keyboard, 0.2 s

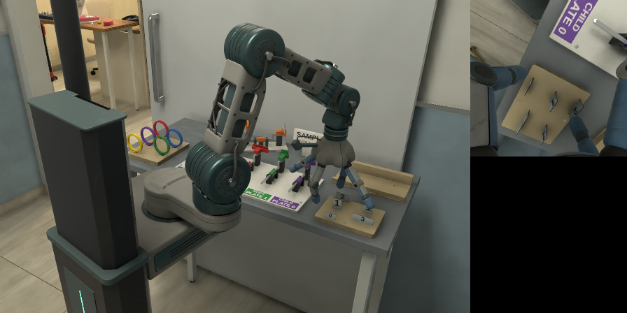R 257 601 986, 0 100 1, 73 0 69, 88, tips 0 -51 158, 124 0 138, 0 56 158, -124 0 138. Base. Camera 682, 0 45 89, 100 -1 0

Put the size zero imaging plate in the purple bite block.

> d3 f5 s23 q10 l1 x21 thumb 0 7 0 middle 0 -6 0
